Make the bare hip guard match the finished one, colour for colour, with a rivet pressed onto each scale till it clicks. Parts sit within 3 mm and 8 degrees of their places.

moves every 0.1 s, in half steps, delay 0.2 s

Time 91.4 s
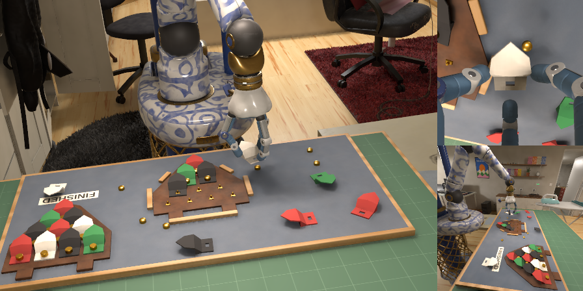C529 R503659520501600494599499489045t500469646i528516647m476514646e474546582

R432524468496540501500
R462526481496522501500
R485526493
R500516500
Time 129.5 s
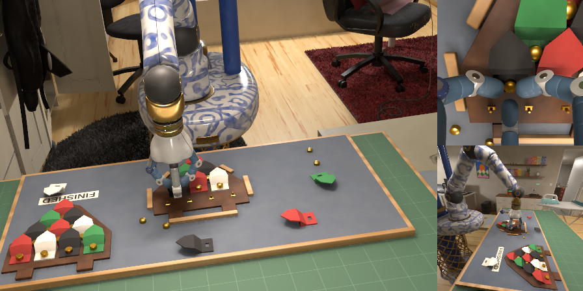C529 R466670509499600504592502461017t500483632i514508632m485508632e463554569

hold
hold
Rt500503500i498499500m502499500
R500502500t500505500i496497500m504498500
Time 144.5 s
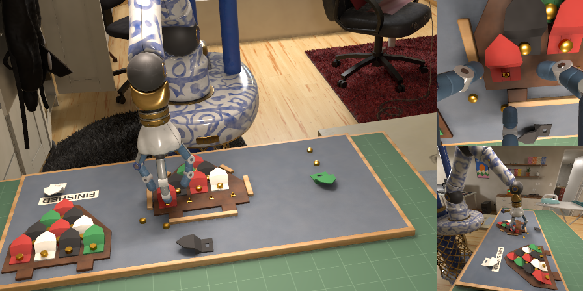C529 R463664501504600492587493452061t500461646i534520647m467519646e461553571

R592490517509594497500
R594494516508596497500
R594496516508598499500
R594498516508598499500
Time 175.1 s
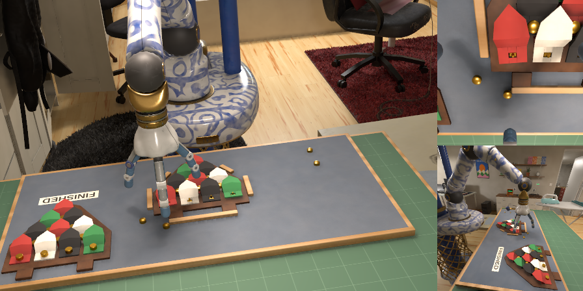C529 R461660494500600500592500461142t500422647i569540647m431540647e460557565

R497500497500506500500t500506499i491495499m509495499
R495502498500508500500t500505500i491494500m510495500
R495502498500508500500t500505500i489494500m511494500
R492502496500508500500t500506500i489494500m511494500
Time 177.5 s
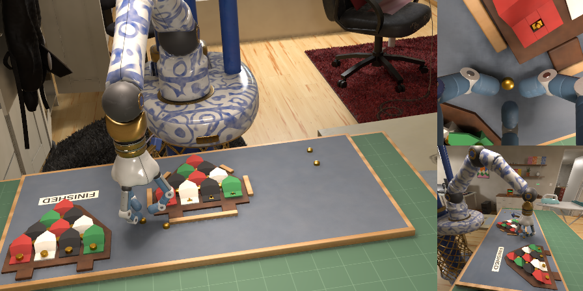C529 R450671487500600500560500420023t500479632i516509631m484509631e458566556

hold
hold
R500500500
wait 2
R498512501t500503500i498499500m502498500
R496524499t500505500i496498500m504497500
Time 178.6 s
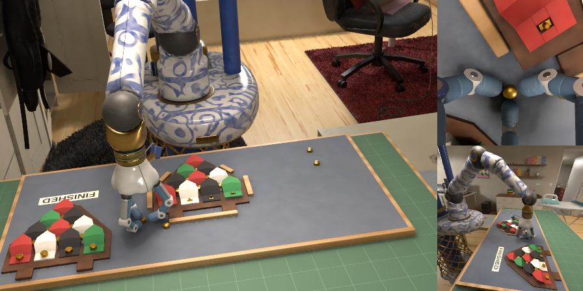C529 R449676487500600500560500420017t500483632i515509633m485508633e458568554

Rt500504500i496498500m503498500
Rt500502498i495497497m505497497
Rt500509493i486492489m514492489
R501496502t500515488i480488480m521488480
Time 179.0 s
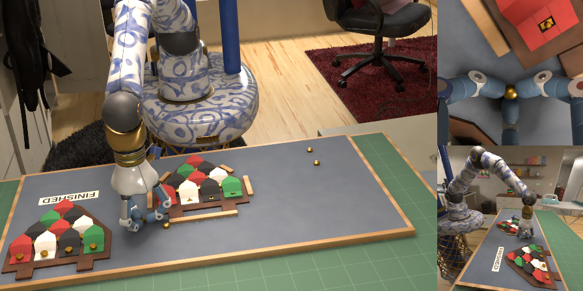C529 R449676487500600500560500420011t500487633i512507633m489507633e458568554

R501482502t500514490i481489483m519489483
R503464503501496502500t500513490i482490484m518489483
R511452509503488501500t500512491m518490484
R531454528508466499500i483490485m517490485
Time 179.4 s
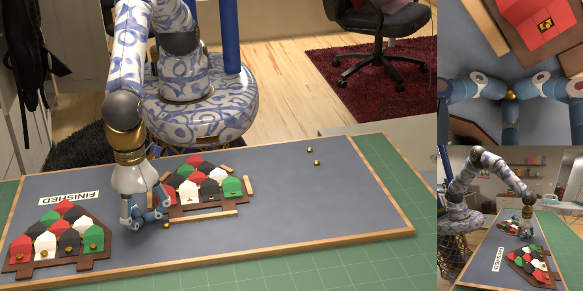C529 R449674487500600500560500420008t500487631i511506631m490506632e458568555

R547466545512444498500i484491486
R553486550512438498500t500511492m516491486
R547504543512446498500i484491487
R531516528510464499500
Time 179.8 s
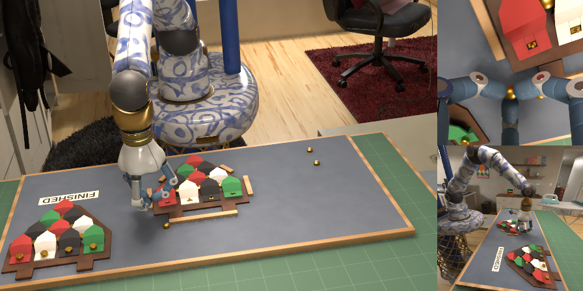C529 R456665494500600505581503441008t500487631i511506631m490506632e460561561

R513518513506482498500
R504512505i485491487
R501504502500498500500
hold
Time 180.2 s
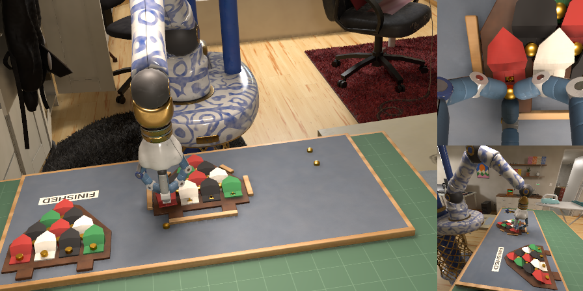C529 R461668499499599511592505461008t500487631i511506632m490506632e460561560

hold
R497508499
R497514499
R497516499
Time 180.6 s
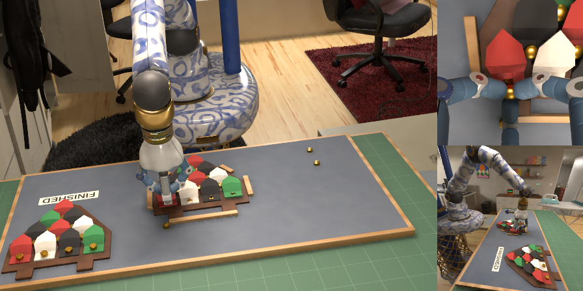C529 R461668499499599510592505461008t500487631i511506631m490506632e461561560

R498512501
R498510501
R500508500
R500508500
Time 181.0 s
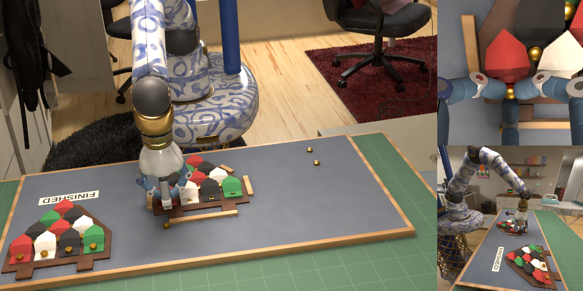C529 R461672499499599511592505461008t500487631i511506631m490506632e460563559

R500508500
R500506500
hold
hold
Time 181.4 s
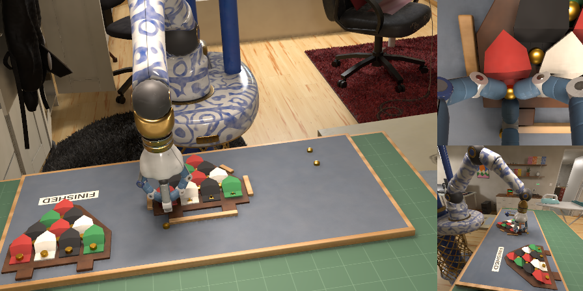C529 R461673499499599510592505461008t500487631i511506632m490506632e460563558

Rt500508495i488493491m512493491
R499498498t500503498i496498497m504497497
R501498496t500499500i501500500m499500500
R500494494t500498500i501501500m499501500
R501488496t500498500i501501500m498502500
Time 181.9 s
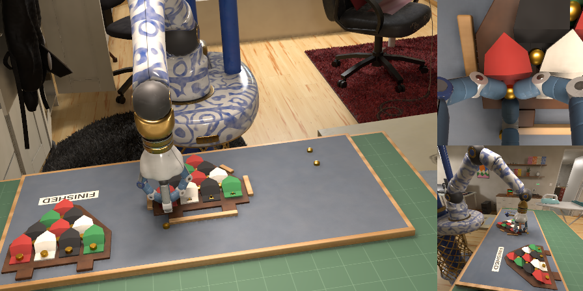C529 R461673499499599510592505461008t500487632i511506632m490506632e460563558

R501478496500504500500t500497500i502501500m497502500
R499468485498520501500t500494500i505503500m494503500
R500464470494538502500m494503501
R501476453491562503500t500497501
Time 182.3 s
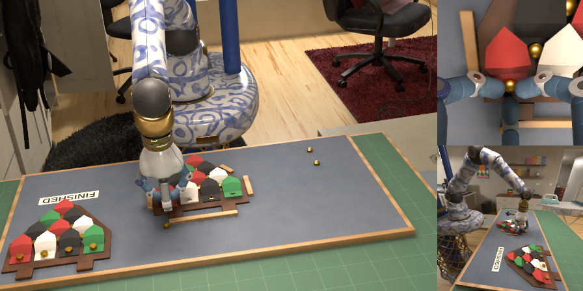C529 R461671498499599510592505460013t500485632i513507632m488507631e460563559

R501492442489578504500t500499501
R501512441491578503500t500499501i501501501
R501526449492566501500
R500532468494542500500
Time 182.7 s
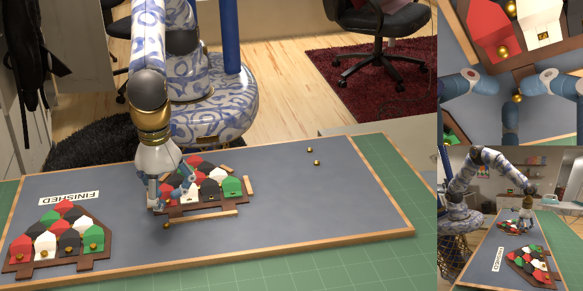C529 R461666487500600504562503422024t500480633i517510632m483510632e464566555

R500528487496520499500
R501516497
R500506500498502501500
hold
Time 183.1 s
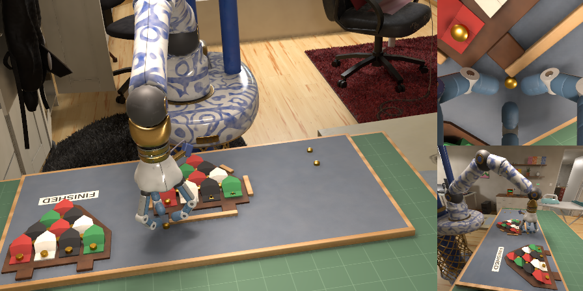C529 R461672481500600501539501408025t500479633i518510633m483510632e465570552

hold
R499510496t500503500i497498500m502499500
R496522495t500506500i495497500m504498500
R496522495
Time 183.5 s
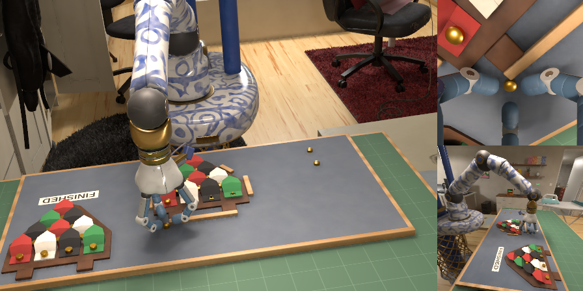C529 R461672481500600500538500408025t500479633i518510633m483510632e465571552

R499512498t500504500i495497500m504498500
Rt500504500i496498500m504498500
Rt500499500i498499500m504497500
Rt500506495i490494492m509495493
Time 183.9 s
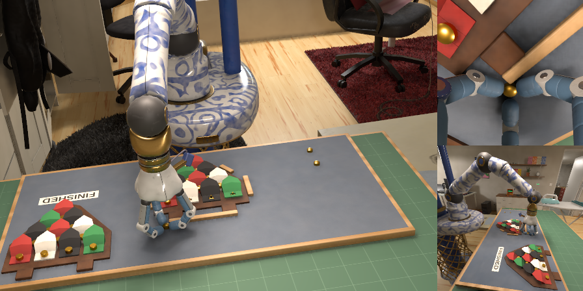C529 R461676480500600500539500408014t500485633i513507633m487508632e465572550

Rt500513489i481489483m516490484
Rt500517487i478487479m519489480
R498490501m518489482
R501476502500498500500m518489483
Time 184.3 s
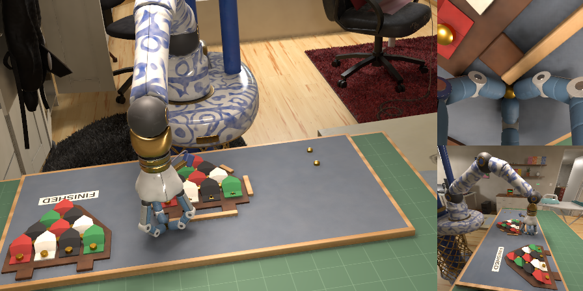C529 R461676480500600500539500408009t500486631i511507631m491505630e465572550

R506458511500488500500t500514489i481488482m517490485
R515448526504472501500t500514490i482489483m516491486
R529454549508444499500t500513490m515491486
R543472570512420498500i482489484m515491487
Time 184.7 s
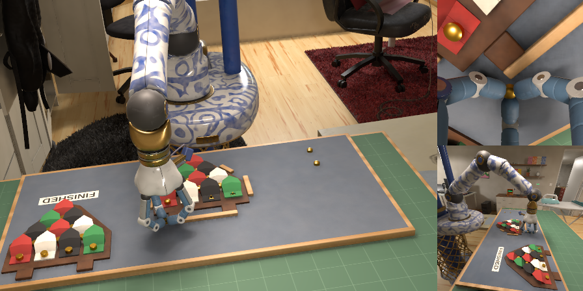C529 R461671481500600500542500409008t500487631i511507632m491505630e465570552

R544492574511418496500
R539506565511428496500
R527516542509452497500
R514518523506474498500
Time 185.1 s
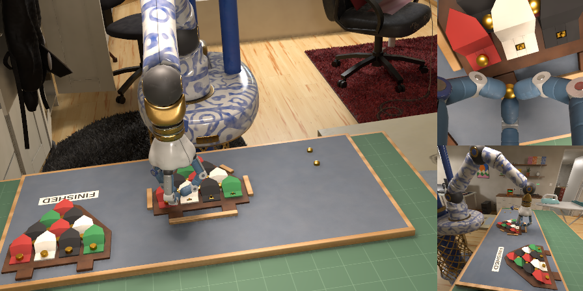C529 R469665494499600506580504440008t500487631i511507632m491505631e465561560

R506514511504490499500t500513491i483489485m514492488
R501504504502496499500
hold
Rt500512491i483489484
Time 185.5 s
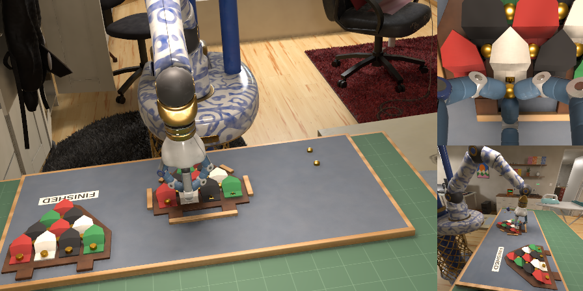C529 R472668500499599511592505461008t500487631i511507632m491505631e465561561

R500502500
R500512500
R499522498500502500500
R499522498
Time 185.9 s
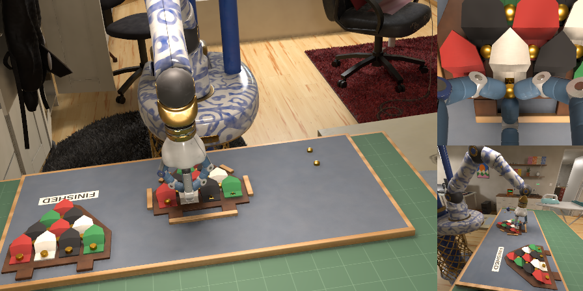C529 R472669500499599511592505461008t500487631i511507632m491505631e465561560

R500514500
R500508500
R500506500
hold
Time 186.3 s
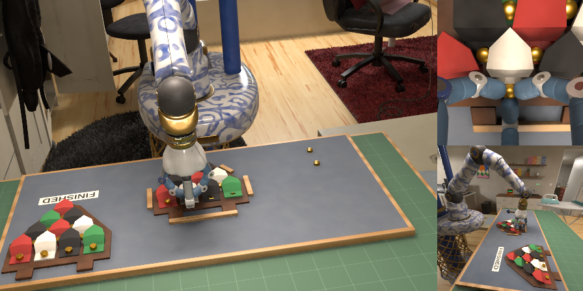C529 R472673500499599511592505460008t500487631i511507632m491505631e465562559

R500502500
hold
hold
Ri484488484m513492489
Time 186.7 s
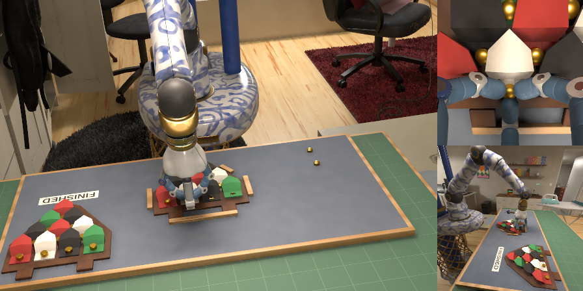C529 R472673500499599511592505460008t500487631i511507632m491505631e465563558

Rt500509493i487490488m510494492
R499498498t500503498i495496497m504498498
Rt500499500i500501500m499500500
R501498496t500499500i501501500m499501500
R500494494t500498500i502501500m498501500
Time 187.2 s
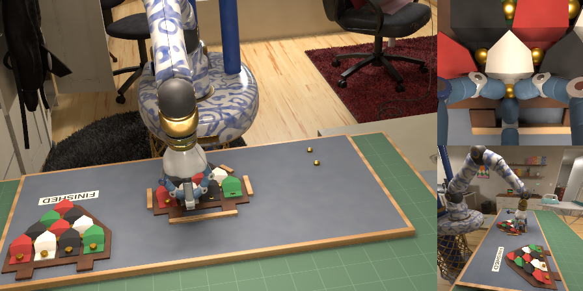C529 R472673500499599511592505460009t500486631i511506632m491505631e465563558

R501488496t500497500i502501499m497502500
R503480501t500494500i505503500m494504501
R517470507m494504501
R535466516498500501500t500497501
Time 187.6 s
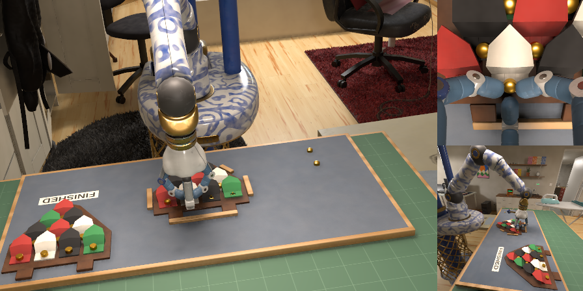C529 R473672499499599511592505460014t500483632i513508632m488507631e465562559

R560472526i502501500m497502501
R579478534497500499500m498501501
R592484540496500499500i501500500
R595490542496500499500
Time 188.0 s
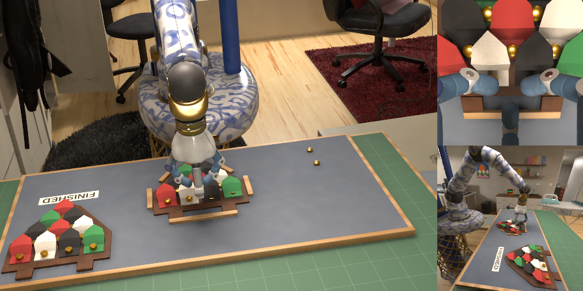C529 R482665503499600509592505460025t500479633i517510632m483510632e470557564

R596494541497500499500
R596496541497500499500
R597500543497500499500
R595502543497500499500
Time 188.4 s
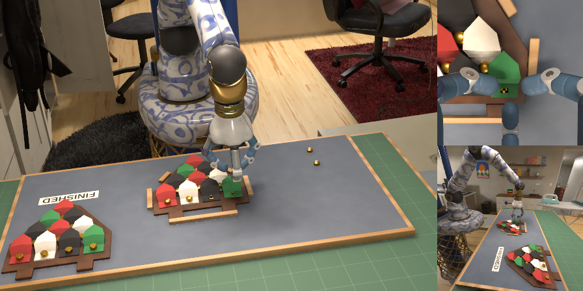C529 R502664512499600506592503460026t500479633i518510632m482511632e478554570

R594504540496500499500
R595508542496500499500
R595512542
R592516540497498497500
